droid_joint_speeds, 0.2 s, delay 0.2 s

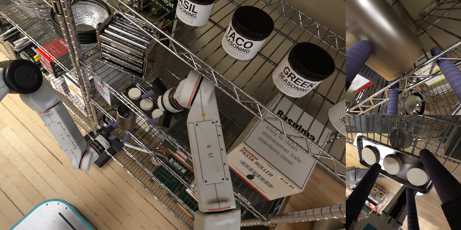R joints 92 37 102 86 78 99 -40, 660 -58 298, 0 46 -89, 87 -44 -23, 82. L joints 81 12 36 96 -156 -120 155, 668 76 9, 100 0 3, 2 -87 -50, 100. Torso joints 738. Camera 338 -263 937, 47 19 -86, 63 -76 17

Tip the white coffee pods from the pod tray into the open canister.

[-0.06, -0.04, 0.08, 0.47, -0.05, -0.17, 0.59, 0.42, -0.27, 0.17, 0.17, 0.25, -0.03, -0.59, 0.08, 0.28, 0.001]
